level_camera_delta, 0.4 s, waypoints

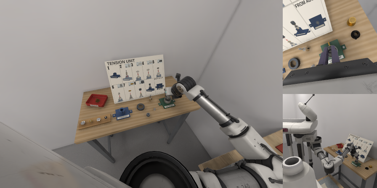R 191 465 459, -6 83 55, 99 -1 12, 11. Base. Head 21 45. Camera 554, 0 71 70, 100 0 0

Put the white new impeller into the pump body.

R500509499500500500489
